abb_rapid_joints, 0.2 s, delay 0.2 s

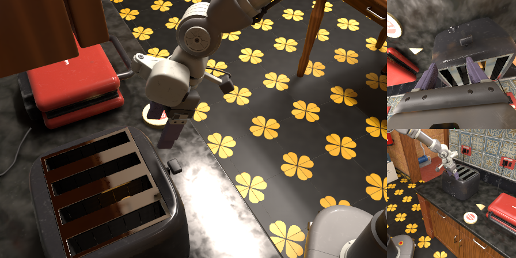R joints -19 49 -2 81 15 30 -32, 649 228 233, 30 21 -93, -61 79 -2, 70. Torso joints 217. Camera 436 650 758, 21 -63 -75, -95 -32 0
MoveAbsJ [-19.4,49.1,-2.0,81.3,15.4,29.6,-31.7], vmax, fine, tool0;
g_MoveTo 69.6;
Set_torso [217.4];

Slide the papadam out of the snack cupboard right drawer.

MoveAbsJ [-5.9,51.9,3.3,82.6,19.7,21.8,-41.5], vmax, fine, tool0;
